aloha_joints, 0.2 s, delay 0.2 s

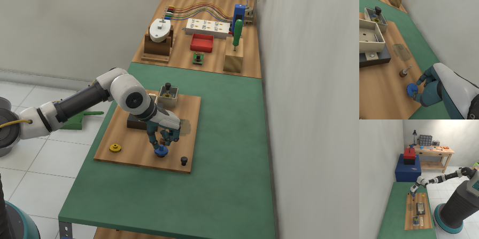R joints 27 40 88 40 -72 -1, 559 -468 53, 4 0 -100, 100 0 4, 10, tips 15 29 125, 15 64 126, 6 44 75, -10 40 66, -21 39 59. Torso joints 294. Base. Camera 52 -1354 791, 45 71 -54, 87 -48 9
[0.470, 0.693, 1.539, 0.697, -1.250, -0.022, 0.10, 0.015, 0.029, 0.125, 0.015, 0.064, 0.126, 0.006, 0.044, 0.075, -0.010, 0.040, 0.066, -0.021, 0.039, 0.059, 0.294, 0.000, 0.000, 0.000]

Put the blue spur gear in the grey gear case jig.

[0.466, 0.685, 1.527, 0.692, -1.237, -0.030, 0.05, 0.015, 0.035, 0.125, 0.016, 0.059, 0.126, 0.006, 0.043, 0.075, -0.010, 0.040, 0.066, -0.021, 0.039, 0.059, 0.294, 0.000, 0.000, 0.000]
